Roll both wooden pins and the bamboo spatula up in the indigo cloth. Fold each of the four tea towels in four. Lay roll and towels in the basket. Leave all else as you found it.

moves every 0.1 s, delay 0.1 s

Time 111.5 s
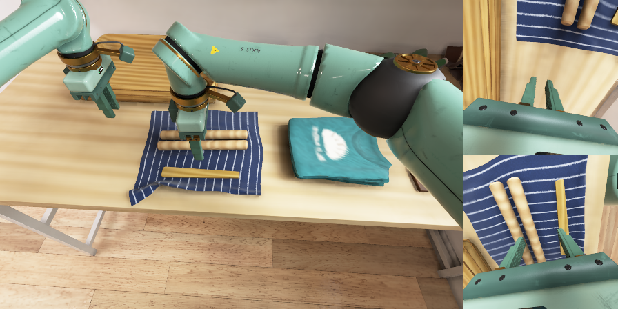C555 R482604330500600499497499400066e547544298 L429598352500600500492500400019e391554290 E503554

R502501517
R502503514
R502504511
R501504506500500500503
R500505502
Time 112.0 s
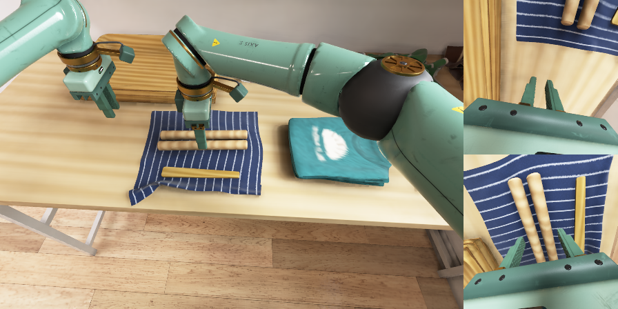C555 R483606338500600500498500400066e544544298 L429598352500600500492500400019e391554289 E503554

R500506500
R500507499
R500508499e499509498
R500509500
R500507500
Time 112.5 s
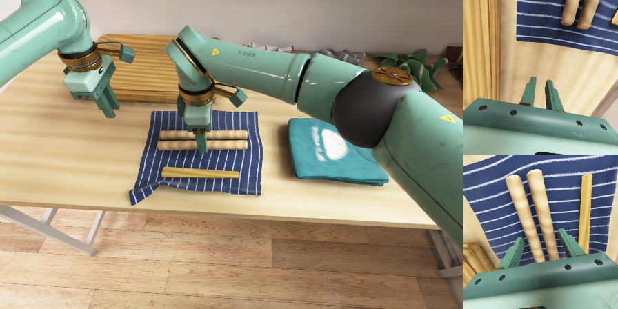C555 R483610338500600499498499400069e543548297 L429598352500600500492500400019e391554290 E503554

hold
R500500499
hold
hold
R500499499500500500497
